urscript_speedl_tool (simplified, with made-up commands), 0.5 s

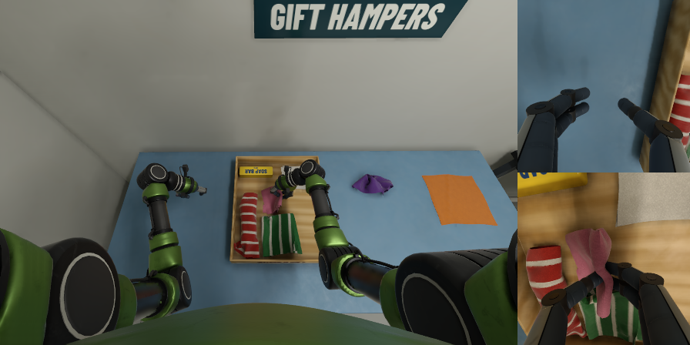R 96 906 398, -15 99 0, 99 15 0, 0, tips 0 -8 143, 12 8 145, -12 9 145. L -272 837 374, 0 98 18, 100 -1 2, 39, tips 0 29 146, 12 -27 147, -12 -27 147. Base. Head 0 60. Camera 989, 0 87 49, 100 0 0

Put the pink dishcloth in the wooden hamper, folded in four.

right: speedl(in_tool([0.000, 0.043, 0.025, 0.09, 0.00, 0.00]), a=5)
right: rq_move(254)
right: set_thumb([0.000, 0.000, 0.000])
right: set_index([0.000, 0.000, 0.000])
right: set_middle([0.000, 0.000, 0.000])
left: speedl(in_tool([0.000, 0.000, 0.000, 0.00, 0.00, 0.00]), a=5)
left: rq_move(176)
left: set_thumb([0.000, 0.000, 0.000])
left: set_index([0.000, 0.000, 0.000])
left: set_middle([0.000, 0.000, 0.000])
set_base([0.000, 0.000, 0.000])
set_head([0.00, 0.00])
